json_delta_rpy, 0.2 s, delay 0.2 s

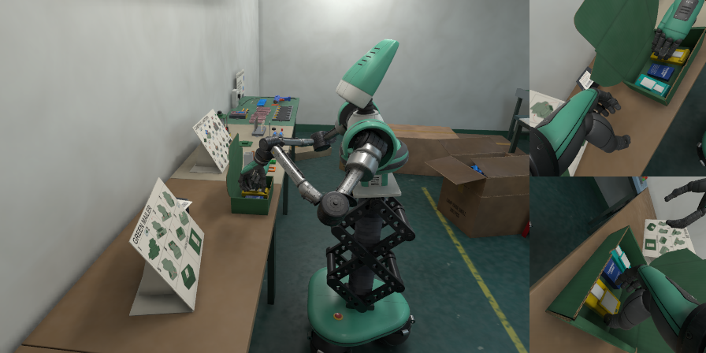R 509 -60 64, 40 -3 -92, -1 100 -4, 61, tips 15 9 124, 21 84 125, 4 85 126, -12 83 122, -28 85 109. L 466 223 183, -13 6 -99, -89 44 14, 53, tips 15 -13 124, 21 -81 126, 4 -81 125, -13 -81 121, -28 -83 110. Base. Camera 252 1502 824, 13 -90 -41, -99 -14 0

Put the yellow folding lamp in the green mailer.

{"right": {"position": {"x": -4.4, "y": 1.7, "z": 25.6}, "rotation": {"roll": -0.1, "pitch": 3.1, "yaw": 0.1}, "grip": 0.61}, "left": {"grip": 0.56}}
